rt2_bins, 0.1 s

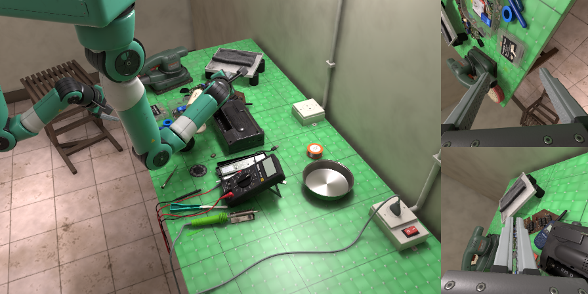R 448 -293 191, 92 16 -35, -20 -57 -80, 4. L 269 39 128, 69 -12 -71, -67 26 -70, 80. Base. Camera -632 -678 923, 68 27 -68, 33 -94 -5

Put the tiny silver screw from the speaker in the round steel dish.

0 128 121 126 124 131 128 238 128 128 128 128 128 128 0 128 128 128
